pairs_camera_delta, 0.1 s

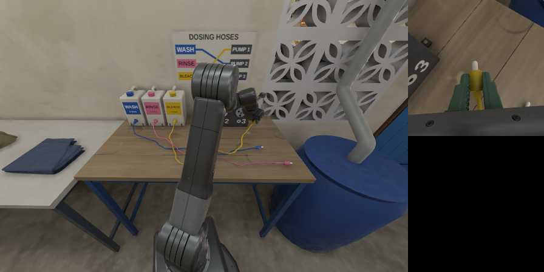R 313 -91 826, 45 43 78, 63 46 -62, 16. Base. Camera 553, 0 -79 -61

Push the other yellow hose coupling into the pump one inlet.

position x=-48 y=-14 z=+11 rotation rx=-0.1 ry=-6.7 rz=-4.5 grip=-16 | base forward=+0 left=+0 turn_left=+0.0
